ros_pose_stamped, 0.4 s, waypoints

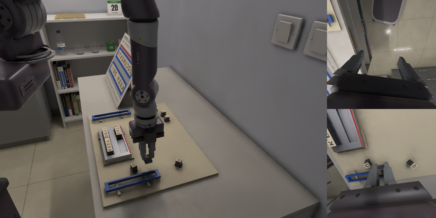R -10 -499 888, 0 0 -100, 27 -96 0, 17. L 349 -16 1031, 0 0 -100, 0 100 0, 94. Base. Camera -559 -495 1381, 86 -8 -51, -9 -100 2
right_pose: {position: {x: -0.0101, y: -0.4985, z: 0.8882}, orientation: {x: 0.990, y: 0.139, z: -0.001, w: 0.001}}
right_gripper: {position: 0.0171}
left_pose: {position: {x: 0.3494, y: -0.0164, z: 1.0314}, orientation: {x: 0.000, y: -1.000, z: -0.001, w: 0.001}}
left_gripper: {position: 0.0940}
base: {forward: 0.0000, left: 0.0000, turn_left: 0.000}

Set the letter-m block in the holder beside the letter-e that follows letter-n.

right_pose: {position: {x: 0.0321, y: -0.4637, z: 0.9057}, orientation: {x: 0.971, y: 0.241, z: 0.000, w: -0.003}}
right_gripper: {position: 0.0121}
left_pose: {position: {x: 0.3500, y: -0.0166, z: 1.0308}, orientation: {x: 0.000, y: -1.000, z: -0.001, w: 0.001}}
base: {forward: -0.0001, left: 0.0000, turn_left: 0.001}
